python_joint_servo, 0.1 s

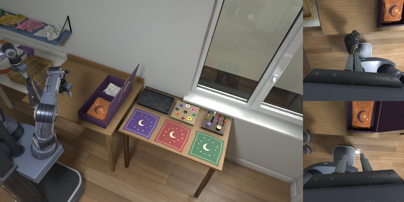R joints -65 -1 -36 101 -22 82 21, 359 -163 452, 14 0 -99, 17 -99 2, 39. L joints -34 0 -2 92 -20 93 24, 348 155 501, 11 -1 -99, -14 -99 -1, 2. Torso joints 570. Base. Camera -394 -1013 1564, 64 21 -74, 39 -92 7
right.servo_j([-1.132, -0.018, -0.634, 1.769, -0.386, 1.440, 0.364])
right.gripper.move(0.039)
left.servo_j([-0.598, 0.000, -0.027, 1.614, -0.348, 1.621, 0.412])
left.gripper.move(0.002)
torso.move(0.570)
base.move(0.000, 0.000, 0.000)

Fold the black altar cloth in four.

right.servo_j([-1.132, -0.017, -0.634, 1.768, -0.386, 1.439, 0.363])
left.servo_j([-0.598, 0.000, -0.028, 1.614, -0.348, 1.621, 0.410])
left.gripper.move(0.000)
base.move(0.001, 0.002, 0.000)
